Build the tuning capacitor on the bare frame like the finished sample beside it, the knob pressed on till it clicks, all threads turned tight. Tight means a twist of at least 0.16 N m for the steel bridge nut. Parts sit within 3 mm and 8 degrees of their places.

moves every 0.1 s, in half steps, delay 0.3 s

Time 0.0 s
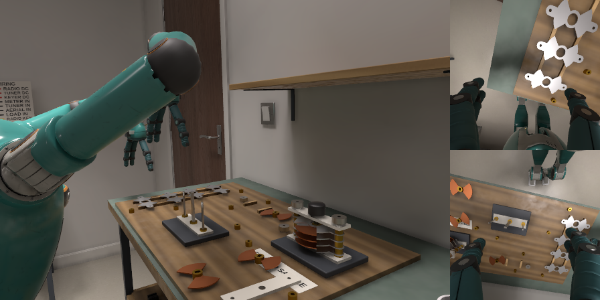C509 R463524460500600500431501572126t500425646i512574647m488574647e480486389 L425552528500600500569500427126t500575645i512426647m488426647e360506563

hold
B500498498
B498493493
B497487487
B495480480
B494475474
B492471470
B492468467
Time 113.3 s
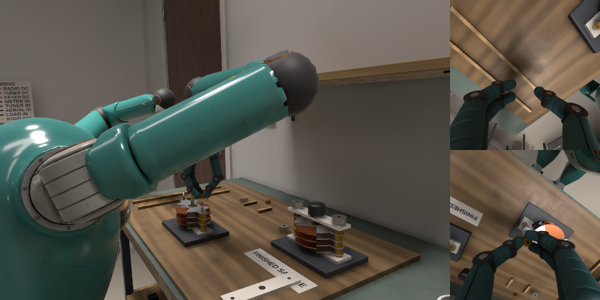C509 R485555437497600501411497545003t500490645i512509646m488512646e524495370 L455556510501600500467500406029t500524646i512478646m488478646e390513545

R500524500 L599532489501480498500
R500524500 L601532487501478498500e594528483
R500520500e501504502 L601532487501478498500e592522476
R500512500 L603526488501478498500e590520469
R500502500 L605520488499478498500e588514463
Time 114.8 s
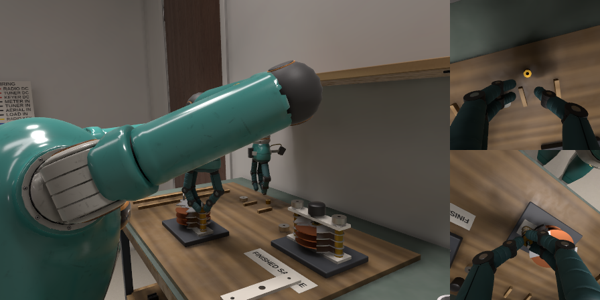C509 R485563437497600502411496545003t500490645i512509646m488512646e525499370 L531570502500600500521500402029t500524646i512478646m488478646e457525517

hold
hold
L500500500
hold
hold
L501522498498502499500t500495500i500504501m500504501
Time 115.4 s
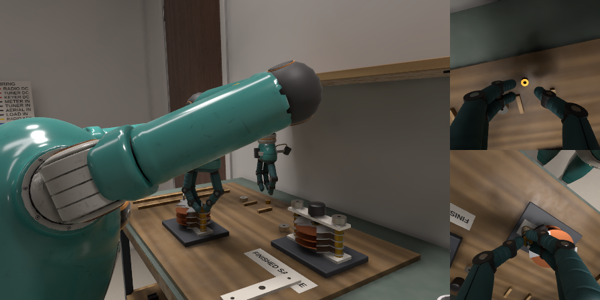C509 R485563437497600502411496545003t500490645i512509646m488513646e525499370 L534570502501600501524501403029t500524646i512478646m488478646e461525512

L501544496498502501500
L501546498t500495500i500505500m500504500
L502530499t500495500i500506500m500506500
L501518498t500495500i500506500m500506500
L500508500t500495500i500506500
L500502500t500495500i500506500m500506500
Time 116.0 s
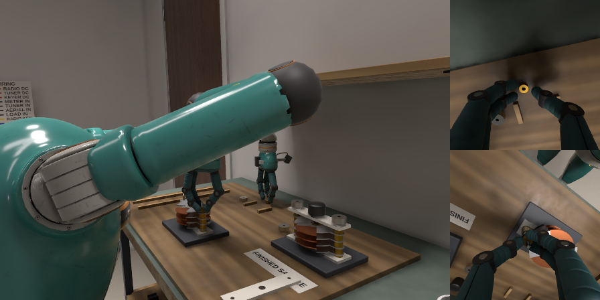C509 R485563437497600502411496545003t500490645i512509646m488513646e525499370 L535578501500600500523500403020t500519646i512482647m488481647e461528512

Lt500495500i500507500m500506500
Lt500495500i500507499m500506500
L501504498t500499500i500508499m500501500
Lt500498499i500504498m500503499
Lt500495498i500505498m500505498
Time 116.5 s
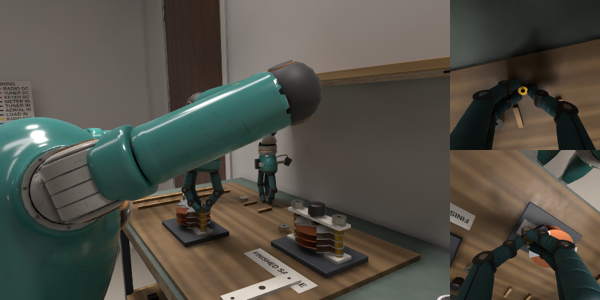C509 R485563437497600502411496545003t500490645i512509646m488513646e525499370 L535579502500600500523500403007t500512646i512486648m488489647e461529512

Lt500491496i500507497m500508497
Lt500489496i500509497m500508497
hold
Lt500491496
Lm500508497
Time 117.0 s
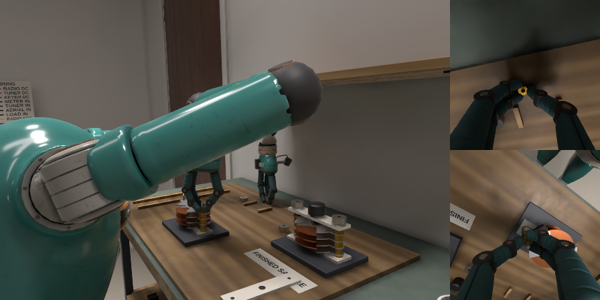C509 R485563437497600502411496545003t500490645i512509646m488513646e525499370 L535579502500600500523500403005t500511646i512488647m488490647e461529512

hold
Rt500506498i500497499m500494498 L501502498
R500502500t500502499i500499499m500498499 L501492498
Rt500499500i500501500m500501500 L497480495
R500492500t500498500i500502500m500502500 L484468489
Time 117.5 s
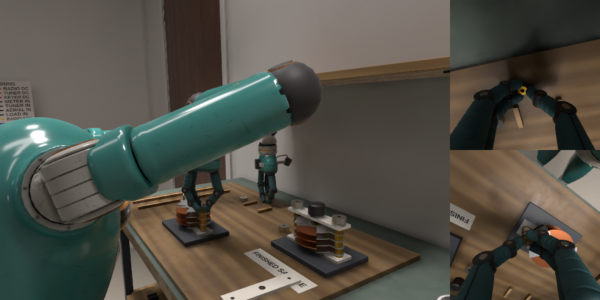C509 R485563437497600502411496545003t500490645i512509646m488513646e525499370 L535579502500600500523500403003t500510645i512488647m488491647e461530512

R501478498t500497500i500504500m500503500 L468464481500502500500i500510496m500504498
R502460492t500496500i500505500m500504500 L445468468502504499500
R505452481498502499500t500492500i500510501m500507500 L425476456502506501500
R514462458499506498500m500506500 L415480449500506500500
R524480438497508497500m500502500 L413476448500506500500e460476538
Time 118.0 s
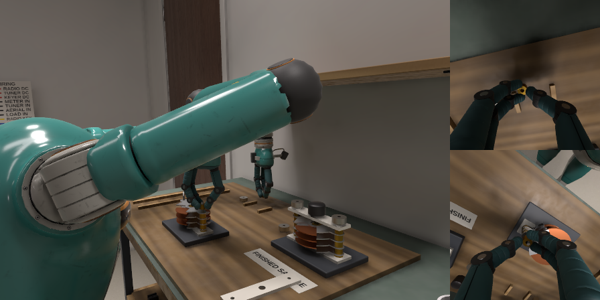C509 R485560436497600502411496545009t500487645i512511646m488516647e525498370 L530573498500600500522500402002t500510645i512488648m488493646e459527515

R526500430497510497500i500502500 L415470449501506502500e462466533
R525512434497508497500t500499500 L415464449501506502500
R518516453499506498500e496506449 L417464449501506502500e474466518
R510510474 L416458451499508502500e474448511
R503506488498502499500 L416458451499508502500
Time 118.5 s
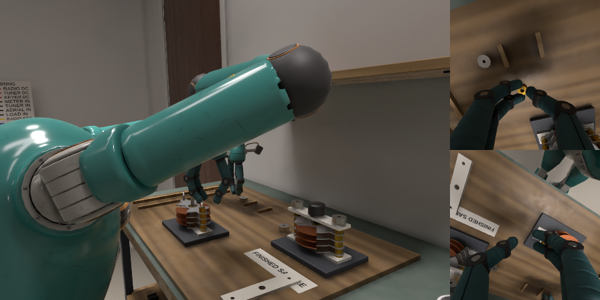C509 R490554423499600501414499551023t500480645i512520647m488521647e524496356 L507566485501600502516502401002t500510645i512488648m488493646e448523527

L418458452499506502500
L423454451502506501500
L426458454502506501500
L436476461499504502500
L451494469499502502500
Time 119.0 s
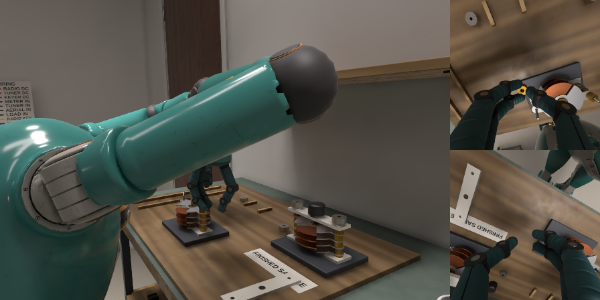C509 R492556417500600500415500552023t500479645i512519646m488520647e523497348 L485555471501600503510503401002t500510645i512488648m488493646e441513530

L470510481499502502500m500502499
L486518490
hold
L500504500
hold
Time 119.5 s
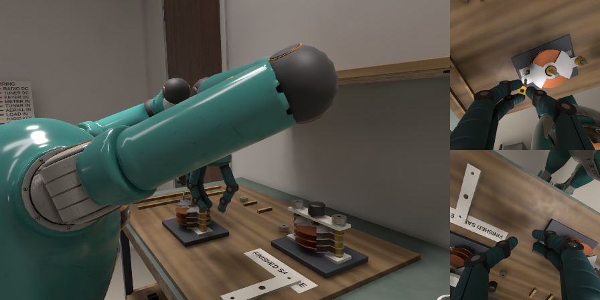C509 R492556417500600500415500552023t500479645i512519646m488520647e523497349 L471552463501600504506504400002t500509645i512488648m488493646e441508529

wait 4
Rt500497501i500503501m500502501
Rt500484505i500516504m500515504
Rt500468505i500535504m500535504
Rt500454500i500545500m500547500
Rt500460496i500540496m500540496
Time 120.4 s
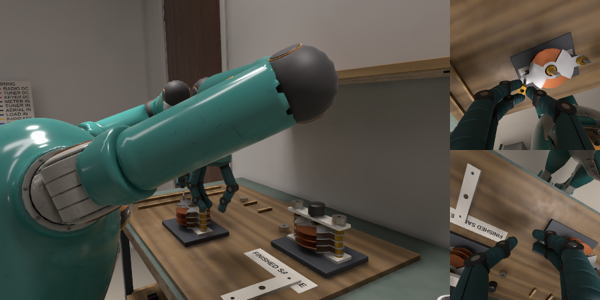C509 R492556417500600500415500552026t500478646i512521647m488521647e523497349 L471553463500600503506503400002t500509645i512488648m488493646e441509529

Rt500474495
Ri500512497
hold
hold
Rt500508500i500491500m500492500 L499508496503502497500
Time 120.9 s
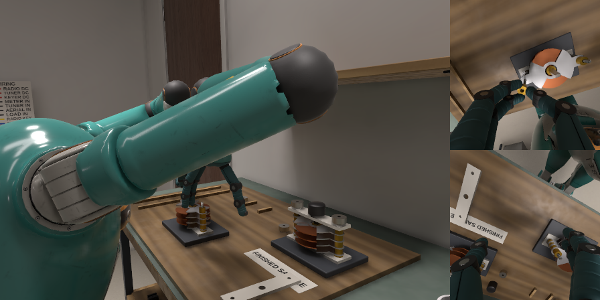C509 R492556417500600500415500552126t500427646i512571647m488571647e523497349 L471553463500600503506503400002t500509645i512488648m488493646e441509529

Rt500512500i500488500m500488500 L500516494504502493500
Ri500489500m500489500 L501518496504500495500e502500499
Rt500509499i500489499m500490499 L501520498e502504501
Rt500507500i500489500m500489500 L500522500e501508502
Rt500506500i500489500m500489500 L498526499
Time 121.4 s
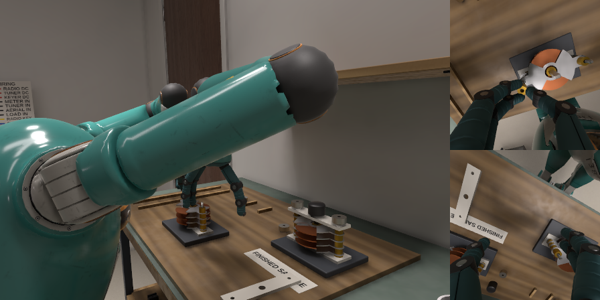C509 R492556417500600500415500552112t500434646i512564647m488564647e523497349 L471555462503600505506505400002t500509645i512488648m488493646e442510528

Rt500506500i500488500m500488500 L500522500
Rt500507500i500488497m500488497 L500518500
Rt500507499i500488492m500488492 L500512500
Rt500508499i500487486m500487486
Rt500508498i500488487m500489487 Li500511496
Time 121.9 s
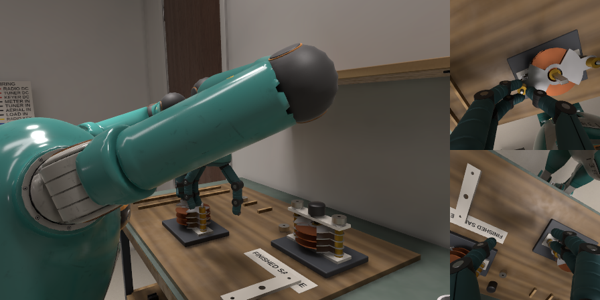C509 R492556417500600500415500552086t500445646i512548647m488548647e523497349 L471561462503600506506506400002t500509645i512488648m488493646e442512529

Rt500509494i500490491m500490491
Rt500510491i500497496m500497496
Rt500511488i500498499m500498499
Rt500511489i500498500m500498500
Rt500509493
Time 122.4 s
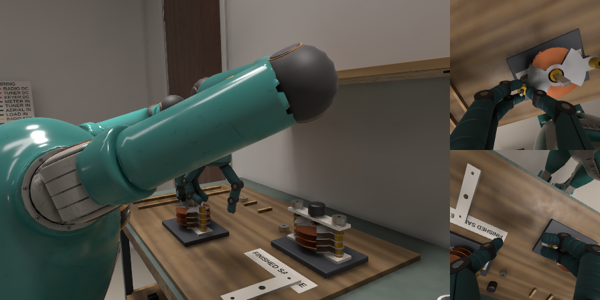C509 R492556417500600500415500552055t500457642i512529631m488529631e523497349 L471563462503600506506506400002t500509645i512488648m488493646e442513529

Rt500500502i500498499m500498499
Rt500494504i500499500m500499500
Rt500500499
Rt500503496
Rt500505496
